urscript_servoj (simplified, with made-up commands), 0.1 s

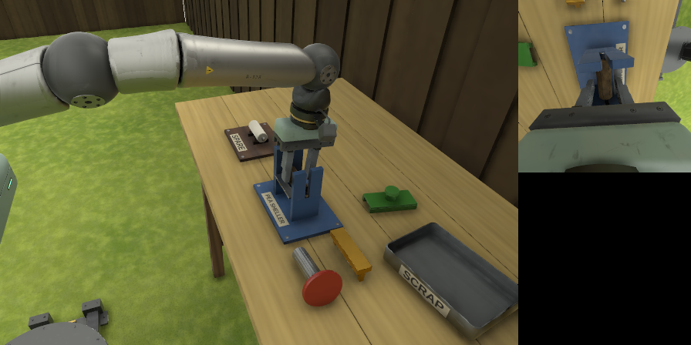R joints 24 70 44 42 -41 85 -85, 722 -115 87, -11 0 -99, -99 -1 11, 39. Torso joints 517. Base. Camera 453 -666 544, 26 76 -60, 95 -33 -1
servoj([0.4107, 1.2185, 0.7716, 0.7414, -0.7225, 1.4756, -1.4867])
rq_move(165)
set_torso([0.517])
set_base([0.000, 0.000, 0.0000])

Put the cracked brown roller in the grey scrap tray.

servoj([0.4162, 1.2225, 0.7687, 0.7584, -0.7231, 1.4553, -1.4830])
